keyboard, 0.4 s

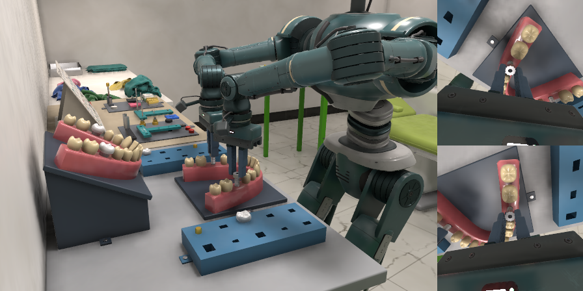R -22 376 1032, 0 100 0, -32 0 95, 18. L 39 376 885, 0 100 0, -79 0 61, 18. Base. Camera 469, -1 33 94, 100 2 0

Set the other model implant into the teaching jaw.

R> f8 x5 L> f8 x5
